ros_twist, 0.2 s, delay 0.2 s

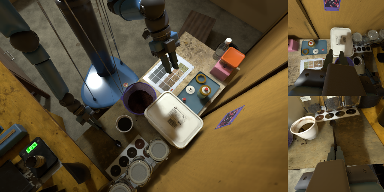R 507 -67 21, 69 47 -56, 56 -83 0, 8. L 453 331 401, 61 19 -77, 30 -95 0, 22. Base. Camera 719 146 952, -32 9 -94, 28 96 0

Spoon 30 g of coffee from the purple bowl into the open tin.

right_twist: {linear: {x: 0.000, y: 0.000, z: 0.000}, angular: {x: 0.00, y: 0.00, z: 0.00}}
right_gripper: {position: 0.000}
left_twist: {linear: {x: 0.000, y: 0.000, z: 0.000}, angular: {x: 0.00, y: 0.00, z: 0.00}}
left_gripper: {position: 0.022}
cmd_vel: {linear: {x: 0.000, y: 0.000}, angular: {z: 0.00}}
